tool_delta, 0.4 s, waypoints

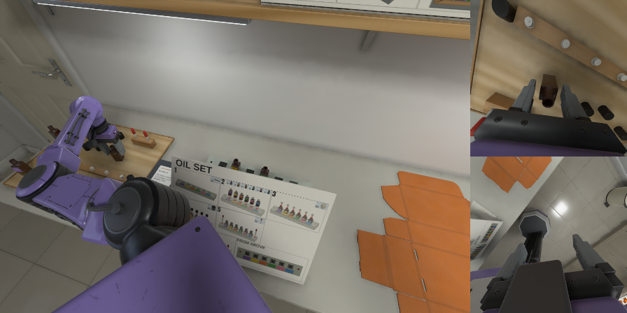R 376 294 -144, 0 100 0, 60 0 -80, 94. L -493 620 548, 0 100 -1, -100 0 0, 50. Base. Head 53 50. Camera 1536, 0 77 64, 100 0 0

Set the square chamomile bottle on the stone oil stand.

R501501500 L501499503500500500500 B500500499 E500500
